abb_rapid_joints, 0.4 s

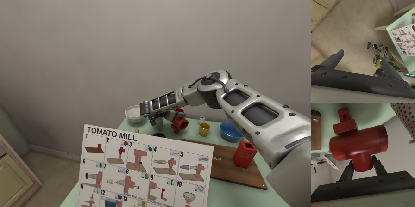R joints 94 25 -130 66 -123 100 133, 556 -403 133, 7 -92 -39, 100 8 0, 50. L joints 12 144 7 79 143 -115 0, 273 407 531, 0 0 -100, 0 -100 0, 110. Torso joints 467. Base. Head -27 30. Camera 121 -41 505, 77 -39 -50, -45 -89 0
T_ROB_R: MoveAbsJ [93.9,24.6,-130.5,66.3,-123.0,99.6,132.7], vmax, fine, tool0;
T_ROB_R: g_MoveTo 50.4;
T_ROB_L: MoveAbsJ [12.1,144.3,7.4,79.2,143.4,-115.2,-0.4], vmax, fine, tool0;
T_ROB_L: g_MoveTo 110.0;
Set_torso [467.2];
Set_base [0.0,0.0,0.0];
Set_head [-26.7,30.1];

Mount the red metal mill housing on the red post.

T_ROB_R: MoveAbsJ [98.4,26.0,-135.1,79.4,-130.3,102.7,136.1], vmax, fine, tool0;
T_ROB_R: g_MoveTo 40.4;
T_ROB_L: MoveAbsJ [12.3,144.2,7.3,79.3,143.4,-115.2,-0.4], vmax, fine, tool0;
Set_base [-0.1,0.0,0.0];
Set_head [-26.6,30.1];
